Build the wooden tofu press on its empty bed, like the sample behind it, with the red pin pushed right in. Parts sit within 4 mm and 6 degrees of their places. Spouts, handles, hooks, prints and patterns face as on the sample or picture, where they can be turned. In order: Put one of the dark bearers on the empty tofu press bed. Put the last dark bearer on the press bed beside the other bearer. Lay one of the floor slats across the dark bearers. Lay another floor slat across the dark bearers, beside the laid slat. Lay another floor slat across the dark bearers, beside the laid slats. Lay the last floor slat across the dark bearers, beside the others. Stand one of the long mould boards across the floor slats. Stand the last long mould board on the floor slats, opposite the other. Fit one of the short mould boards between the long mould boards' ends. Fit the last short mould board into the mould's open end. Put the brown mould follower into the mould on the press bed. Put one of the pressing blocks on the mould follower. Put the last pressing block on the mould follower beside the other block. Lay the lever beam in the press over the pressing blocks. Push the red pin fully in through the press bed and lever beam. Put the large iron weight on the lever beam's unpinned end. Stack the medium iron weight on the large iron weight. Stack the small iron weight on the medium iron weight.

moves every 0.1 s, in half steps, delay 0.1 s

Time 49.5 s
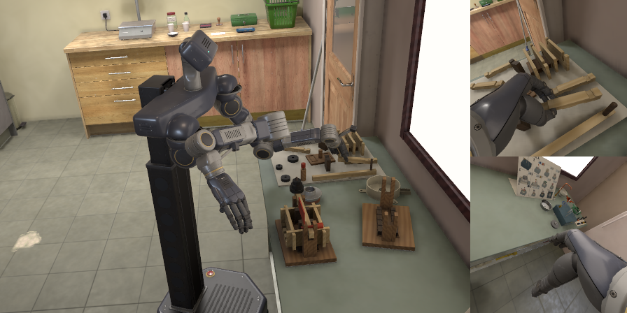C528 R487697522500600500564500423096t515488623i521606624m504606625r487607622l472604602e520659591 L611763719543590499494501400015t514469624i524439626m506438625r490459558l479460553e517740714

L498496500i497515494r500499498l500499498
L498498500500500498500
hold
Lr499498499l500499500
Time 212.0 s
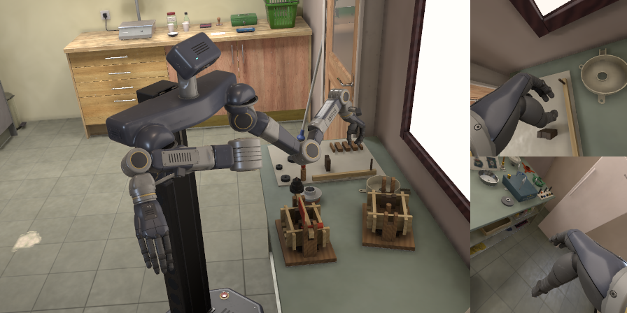C528 R441689478500600500534500406096t515488623i521606624m504606625r487607622l472604602e496651531 L614736704486598489410483460025t515473624i524433626m506433626r490460566l479461559e554715648

L433548554505534486500
L431548548507534489500
L432548544507532489500
L442548537507528489500
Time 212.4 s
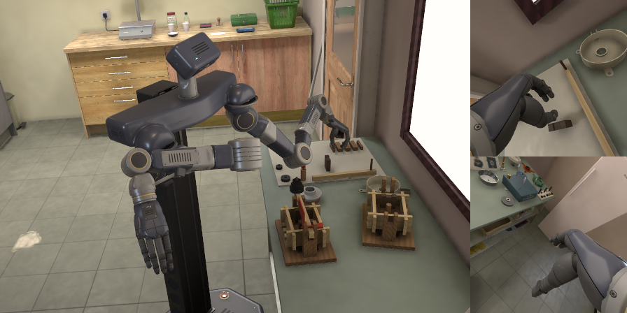C528 R441689478500600500534500406096t515488623i521606624m504606625r487607622l472604602e496651532 L600747717494600495401493484025t515473624i524433626m506433626r490460566l479461559e546723655

L462546523507522491500e481516510
L479534512505512494500
L492514503
hold
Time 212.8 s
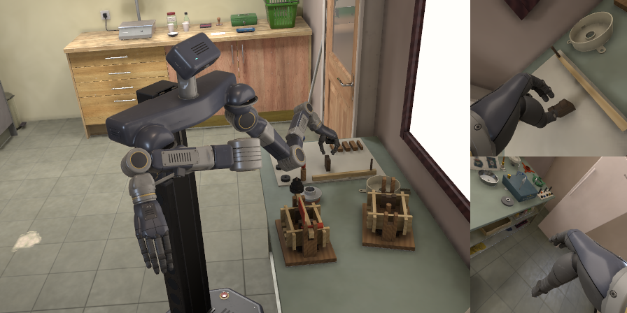C528 R441689478500600500534500406096t515488623i521606624m504606625r487607622l472604602e496651532 L591757723500600500400500500025t515473624i524433626m506433626r490460566l479461559e541727658

hold
hold
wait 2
L498498498
hold
